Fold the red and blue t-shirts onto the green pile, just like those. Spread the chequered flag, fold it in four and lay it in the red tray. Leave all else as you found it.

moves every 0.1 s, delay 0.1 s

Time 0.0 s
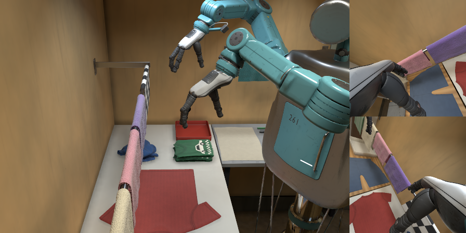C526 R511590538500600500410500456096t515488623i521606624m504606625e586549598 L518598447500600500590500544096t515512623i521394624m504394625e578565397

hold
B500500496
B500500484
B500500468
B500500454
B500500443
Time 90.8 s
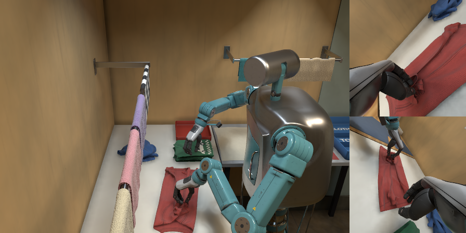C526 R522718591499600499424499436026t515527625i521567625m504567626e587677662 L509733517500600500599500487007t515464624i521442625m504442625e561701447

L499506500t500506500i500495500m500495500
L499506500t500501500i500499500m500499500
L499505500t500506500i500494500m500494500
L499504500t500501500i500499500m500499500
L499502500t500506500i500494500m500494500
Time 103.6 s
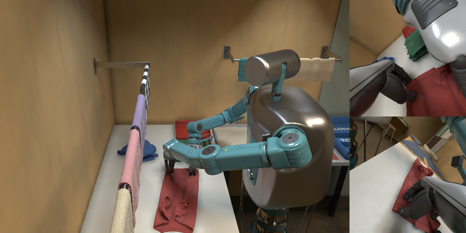C526 R523742582500600500479500402020t515530624i521564625m504565625e582694649 L493741584500600500525500403021t515471624i521436625m504434625e535672504

Rt501515495i500491498m500496499 Lt502482494i499512496m500506498
Rt502519492i499487495m500494498 L500502500t502481493i499512496m500507498
R501502500t502514494i499489496m500494499 L500502499t502487495
R501503500t502510496i500492497m500497499 L500503499t502488496i500509497
Rt501507498i500493498m500499501 Lt501491497i500508498m500502500
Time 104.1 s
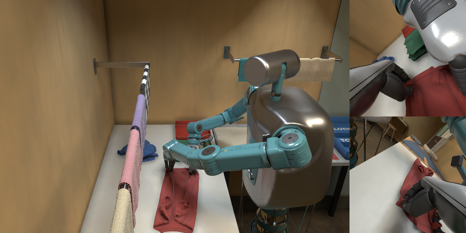C526 R523742581500600500479500402000t515544620i520558623m504558622e582694648 L493742584500600500524500403002t516459621i520443624m504441623e535672504

Rt501504499i500494499 L500503500t501495499i500506499
R501504500t501505499 Lt501494498
Rt501508498i500492498m500498500 L500504499i500507498
R501504500t502512495i500490496m500497499 Lt501490497i500509497m501503500
R501504499t503518491i499486494m500495498 L500504498t502481492i499515494m501506498
R501503499t503521490i499484494m500494498 Lt503477489i499517492m500508497
R501503499t503523488i499482492 L500503498t503475487i499519491m500509496
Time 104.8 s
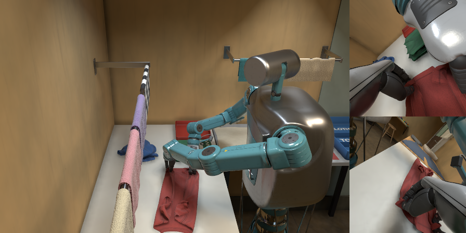C526 R523742581500600500479500402000t516543621i521556624m504556623e582695648 L493742584500600500525500403001t516459622i520443624m505442624e535672504

Rt504524488m501494498 L500503497t503474487i499520491
R501504499t504524488i497482492m501495498 L500504497
Rt503516492m500495498 Lm501508497
R501502499i495490495m500494498 Lt501473486m501509496
Ri495491496 L500503498i491518492
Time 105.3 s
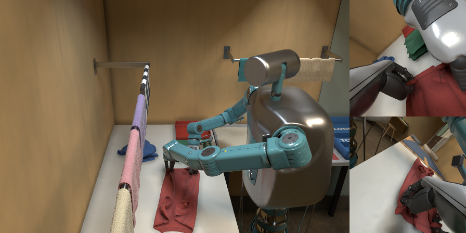C526 R523743581500600500479500402000t516556617i524547621m504553622e582695648 L493742584500600500525500403000t518459622i529445624m505443624e535672503

R500502499i497490495 L500503498m500509496
R499500500t502485508i501508504m501503503 L500500500t504475487i492514493
Rt502487508i501505504m501500503 L500500501m500510496
Rt503488507m501499502 Lt505475488i492514493
Rt502491505i500501502m501497501
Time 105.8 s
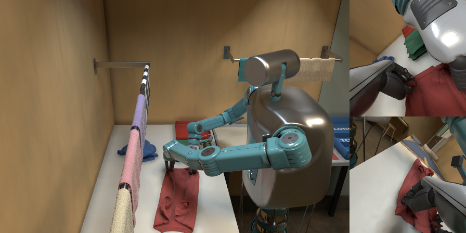C526 R523742581500600500479500402000t513555619i521549624m503553624e582695648 L493742583500600500525500403000t514456621i528449623m505443624e535672503

Rt502491505i500499501m501496501 Lt505475487
Ri500498501m501496501 Li491515493m500511495
Rt501493504i499497500m501495500 Lt505475487
R501504501t502498500i498494498m501496498
Rt503511495i497485493m501491496 Lm500512495
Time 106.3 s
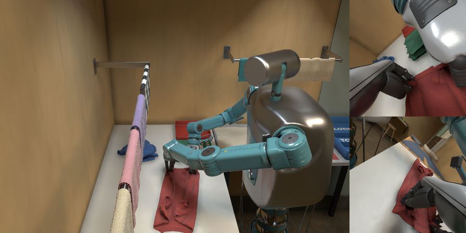C526 R523742580499600500479500402000t514554622i522551626m504550626e582695648 L493742583500600500525500403000t514455622i528449624m504443624e535672503

Rt505522489i496477489m501487494 Lt505474486i491515492
Rt505526486i496475487m502485493
Li492516492
Rt504527485m500487493
Li494518491
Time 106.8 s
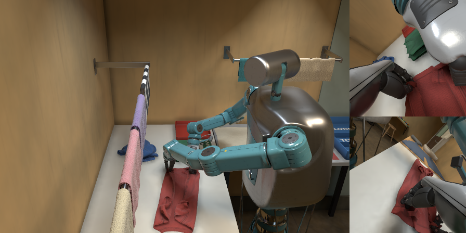C526 R523742580499600500479500402000t513555622i522548625m503547625e582695648 L493742584500600500524500403000t511455621i523448624m503444625e535672503

Rt506526485i496476487 Li498520490
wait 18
Rt506522488i496479489m502490494
R500502502t504506496i498492496m501498497
Rt502492501i499500499m501502499
R501501502t502482503i499509501m500508500
R501500501t501485504i499504501m501504501
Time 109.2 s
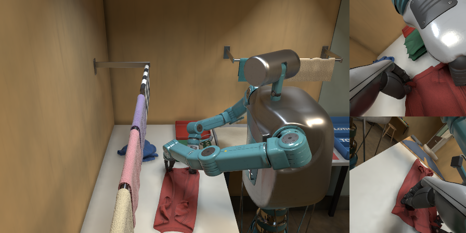C526 R523742581500600500479500402000t514555621i522549625m503549625e582695648 L493741584500600500524500403000t510455621i522448625m503443625e535672503

R501499501t501480505i499510501m501510501
R500498501t501481505i500510501m500508501
R500497501t501476505i500515501m500513501
R500497501t501480506i500509502m500507502
R500498501t501474507i501514503m500511502
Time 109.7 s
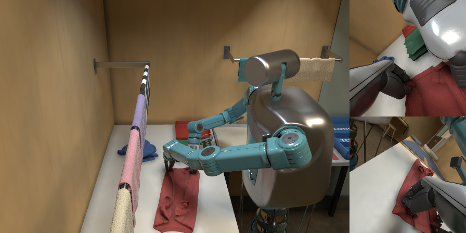C526 R524741581500600500479500402000t514554617i522550622m504553623e582694649 L493741584500600500524500403000t510455621i522448625m503443625e535672503

R500498501t501476508i501513504m500510503
Rt501470508i501518504m500512503
Rt502471507i501519504m500512502
Ri499509500m501508500
hold
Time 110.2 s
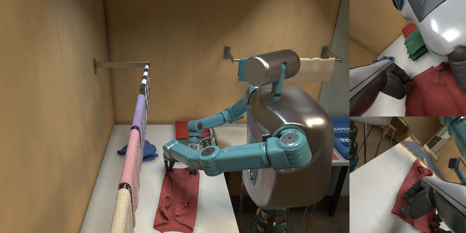C526 R524740582500600500479500402024t515528624i523567626m503566625e582694649 L493741584500600500524500403000t510455621i522448625m503443625e535672503

hold
hold
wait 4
R501502500500499500500
R501503499500498500500
R502504499500498500500
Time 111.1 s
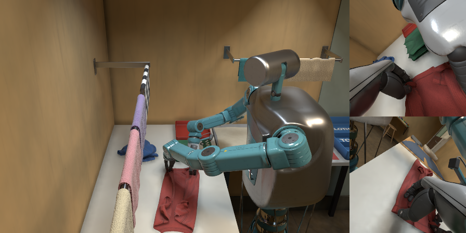C526 R524740582500600500480500402033t515523625i522571625m504571625e582694649 L493741584500600500524500403000t510455621i522448625m503443625e535672503

R502504500500498500500
R502504500500498500500
hold
R501502500m500501501
hold
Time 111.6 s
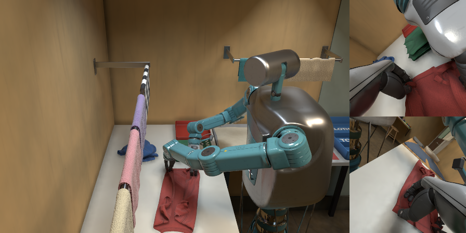C526 R525742581499600500483500401033t515523625i521571625m504570625e582694649 L493741584500600500524500403000t510455621i522448625m503443625e535672503

R500500500m499501501 L500500500
hold
hold
Rm500502501
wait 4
R500502500
R500503500
R500503499t500502500i500501500m501501501
R500503499500501499500m501500500
Rt501508499i499497500m500498500
Rt501514497i499492499m500497499
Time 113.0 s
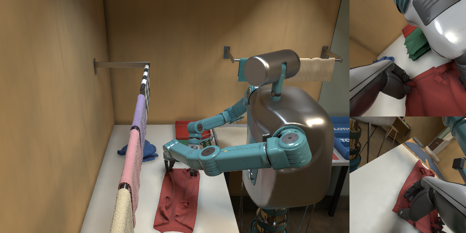C526 R525742581500600500483500402032t515523625i521571625m504569625e582694649 L493741584500600500524500403000t510455621i522448625m503443625e535672503

Rt501516496i499491498m500496499
R500503500t501512496i500492498m500495499
R500503500t501507498i500494499m500496500
Rt500502500i500497500
R500503501t500500501
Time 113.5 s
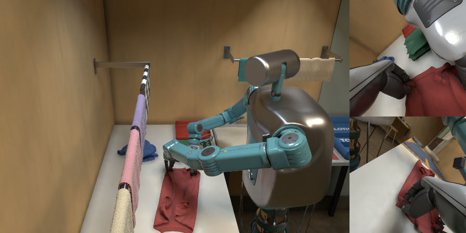C526 R525742581500600500482500402007t516540620i521561623m504564623e582694648 L493741584500600500524500403000t510455621i522448625m503443625e535672503

Rt500498501i500500501m500499501
Rt500496502i500501501
Rt500497501
R501504501
R501504500t500504499i500498499m500498500
Rt500509498i500495499m500496500
R500503500i500495499
Rt501507498i500495499m500497500
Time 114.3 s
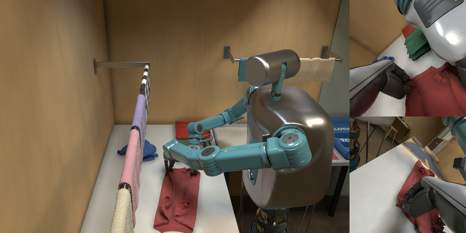C526 R525742580500600499482499402004t516540622i521559624m504560623e582694648 L493741584500600500525500403000t510455621i522448625m503443625e535672503

Rt501507498i500495499m500497500
Ri500494499
R501504500i500494498
Rt501508497i500493498m500496499
R501503500
hold
Rt501509497
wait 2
R500502500 L500499500
R500499499501500500500 L500497499500501500500
